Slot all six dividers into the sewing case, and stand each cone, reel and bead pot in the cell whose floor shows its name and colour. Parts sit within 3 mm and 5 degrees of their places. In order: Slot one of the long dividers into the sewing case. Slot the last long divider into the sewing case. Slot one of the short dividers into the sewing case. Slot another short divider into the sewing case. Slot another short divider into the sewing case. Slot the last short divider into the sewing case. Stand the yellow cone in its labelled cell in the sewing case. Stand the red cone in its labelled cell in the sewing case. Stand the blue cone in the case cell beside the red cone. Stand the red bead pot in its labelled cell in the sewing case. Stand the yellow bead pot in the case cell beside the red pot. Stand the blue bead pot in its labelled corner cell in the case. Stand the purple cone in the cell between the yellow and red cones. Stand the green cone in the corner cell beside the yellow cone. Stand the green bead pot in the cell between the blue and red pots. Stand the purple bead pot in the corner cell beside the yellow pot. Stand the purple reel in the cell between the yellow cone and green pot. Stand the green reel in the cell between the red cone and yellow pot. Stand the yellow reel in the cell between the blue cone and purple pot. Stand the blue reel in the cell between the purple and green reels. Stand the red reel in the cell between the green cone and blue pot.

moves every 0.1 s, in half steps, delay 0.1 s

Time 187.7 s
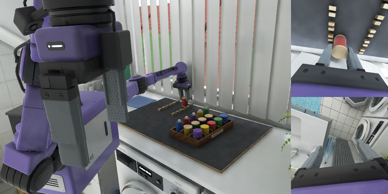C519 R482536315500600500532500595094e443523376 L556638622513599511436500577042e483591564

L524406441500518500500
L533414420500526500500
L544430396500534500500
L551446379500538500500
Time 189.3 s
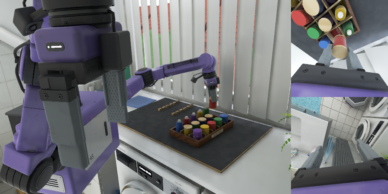C519 R482537315500600500532500595094e443523376 L585622553517599499506500600041e493581558

L502542492
L500530498
hold
hold
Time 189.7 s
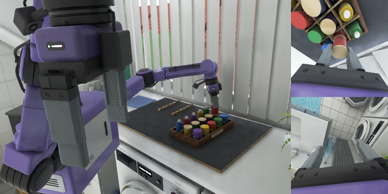C519 R482536315500600500532500595094e443523376 L586628552517599498508500600041e493582558

hold
hold
L500522500
L500542500
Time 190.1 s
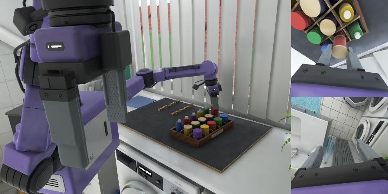C519 R482536315500600500532500595094e443523376 L586629552517599498508500600041e493582558

L500558500
L500558500
L500548500
L500532500
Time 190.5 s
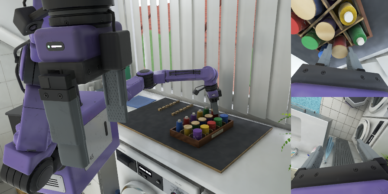C519 R482536315500600500532500595094e443523376 L586638552517599499508500600041e493584559

L500516500
hold
hold
hold
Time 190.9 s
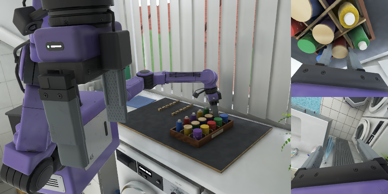C519 R482536315500600500532500595094e443523376 L586640552517598499508500600041e493584559

L500502500
hold
L500502500500500500512
hold
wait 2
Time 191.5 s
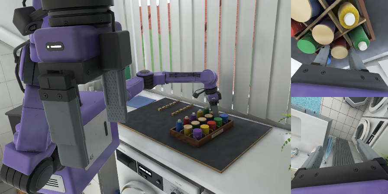C519 R482536315500600500532500595094e443523376 L586640552517599499508500600053e493584559

L500496498
L498474498
L500448498
L500412500
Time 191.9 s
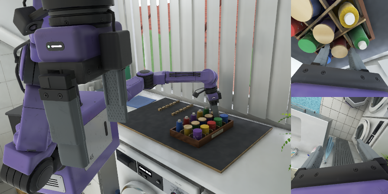C519 R482536315500600500532500595094e443523376 L586638552517599499508500600053e493584559

L500384500
L500366500
L498362500
L500378500
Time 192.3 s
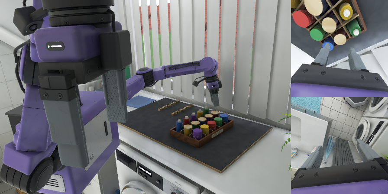C519 R482536315500600500532500595094e443523376 L586618552518598498508500600053e494579557

L500402500
L500438500
hold
hold
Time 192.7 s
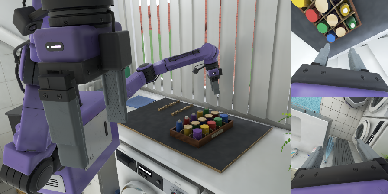C519 R482536315500600500532500595094e443523376 L586606552517598498508500600053e495574555

hold
hold
hold
hold
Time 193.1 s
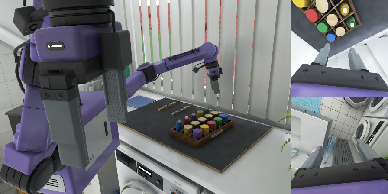C519 R482536315500600500532500595094e443523376 L586606552517598499508500600053e495574555

hold
hold
hold
hold
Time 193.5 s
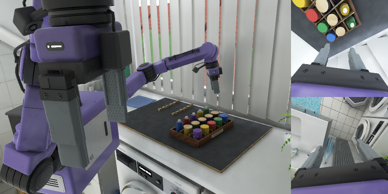C519 R482536315500600500532500595094e443523376 L586606552517598499508500600053e495574555

done
